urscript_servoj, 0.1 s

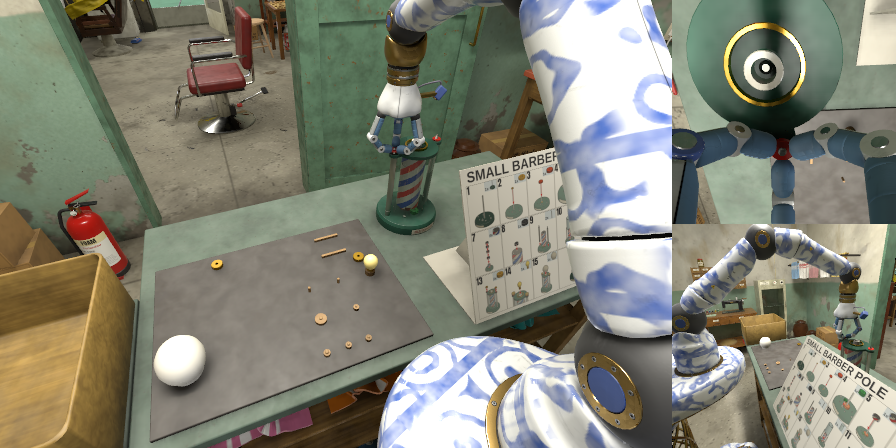R joints 27 44 4 70 -3 66 -156, 573 -244 214, -1 0 -100, -67 74 1, 13, tips 0 -15 132, 11 7 132, -13 7 132. Torso joints 590. Base. Camera 113 249 589, 61 -44 -66, -59 -80 -1
servoj([0.4779, 0.7752, 0.0631, 1.2207, -0.0558, 1.1600, -2.7143])
rq_move(232)
set_thumb([0.000, -0.015, 0.132])
set_index([0.011, 0.007, 0.132])
set_middle([-0.013, 0.007, 0.132])
set_torso([0.590])
set_base([0.000, 0.000, 0.0000])

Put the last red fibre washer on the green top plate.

servoj([0.4782, 0.7810, 0.0635, 1.2270, -0.0567, 1.1481, -2.7136])
rq_move(255)
set_thumb([0.000, -0.010, 0.129])
set_index([0.006, 0.002, 0.128])
set_middle([-0.008, 0.003, 0.129])
set_base([0.000, 0.000, 0.0002])
